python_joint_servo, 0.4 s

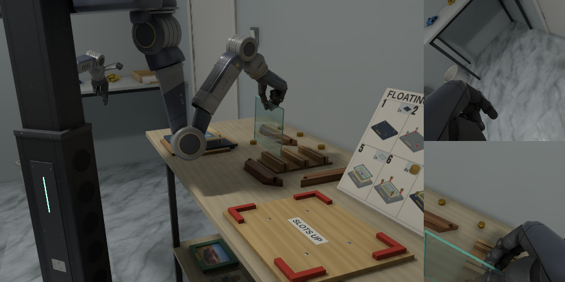R joints 93 18 -41 127 28 -98 17, 345 -433 196, 24 18 -95, 69 -72 3, 0, tips 15 40 124, 24 53 125, 6 51 126, -10 40 59, -21 40 54. L joints 42 62 -51 47 25 -62 31, 664 467 113, 0 0 -100, -83 -56 0, 25, tips 15 -19 125, 15 -75 126, 6 -43 74, -10 -40 66, -22 -39 60. Torso joints 633. Base. Camera -875 -806 463, 87 41 -28, 41 -91 -5
right.servo_j([1.628, 0.322, -0.711, 2.216, 0.493, -1.715, 0.300])
right.gripper.move(0.000)
right.move_thumb(0.015, 0.040, 0.124)
right.move_index(0.024, 0.053, 0.125)
right.move_middle(0.006, 0.051, 0.126)
right.move_ring(-0.010, 0.040, 0.059)
right.move_little(-0.021, 0.040, 0.054)
left.servo_j([0.730, 1.079, -0.895, 0.827, 0.439, -1.089, 0.546])
left.gripper.move(0.025)
left.move_thumb(0.015, -0.019, 0.125)
left.move_index(0.015, -0.075, 0.126)
left.move_middle(0.006, -0.043, 0.074)
left.move_ring(-0.010, -0.040, 0.066)
left.move_little(-0.022, -0.039, 0.060)
torso.move(0.633)
base.move(0.000, 0.000, 0.000)

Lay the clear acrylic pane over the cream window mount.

right.servo_j([1.273, 0.585, -0.776, 2.100, 0.491, -1.874, 0.761])
right.move_thumb(0.019, 0.071, 0.109)
right.move_index(0.020, 0.039, 0.119)
right.move_middle(0.004, 0.034, 0.115)
right.move_ring(-0.011, 0.042, 0.056)
right.move_little(-0.021, 0.041, 0.051)
left.servo_j([0.731, 1.081, -0.894, 0.828, 0.441, -1.092, 0.545])
left.gripper.move(0.024)
left.move_thumb(0.015, -0.020, 0.125)
left.move_little(-0.021, -0.039, 0.060)
torso.move(0.632)
